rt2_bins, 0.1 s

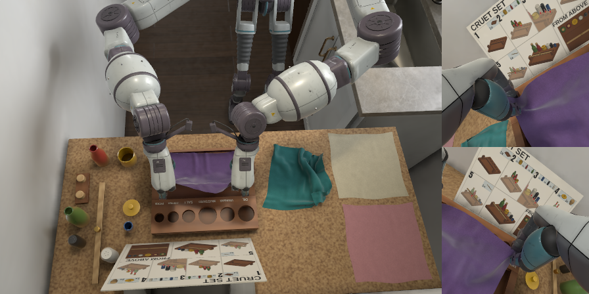R 878 -421 158, 0 2 -100, 100 4 0, 0, tips 17 46 153, 30 59 153, 6 62 154. L 872 -205 143, 0 0 -100, -100 -2 0, 0, tips 19 -51 154, 31 -64 155, 5 -62 154. Base. Camera 1214 -303 1214, -40 4 -91, 3 100 3

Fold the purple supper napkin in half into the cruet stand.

0 128 128 128 128 128 128 255 128 128 128 128 128 128 128 128 128 128 128 128 128 128 128 255 128 128 128 128 128 128 128 128 128 128 128 128
